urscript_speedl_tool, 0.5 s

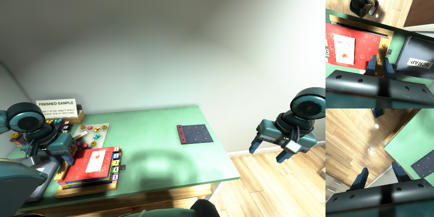R 345 371 233, 0 100 1, -90 0 44, 68. L -345 414 231, -1 100 -1, -99 -1 -13, 21. Base. Camera 1309, 0 61 79, 100 0 0

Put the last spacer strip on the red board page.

speedl(in_tool([0.000, 0.000, 0.000, 0.00, 0.00, 0.00]), a=5) # right
rq_move(98) # right
speedl(in_tool([0.000, -0.002, 0.026, 0.00, 0.00, 0.00]), a=5) # left
rq_move(235) # left
set_base([0.000, 0.000, 0.000])
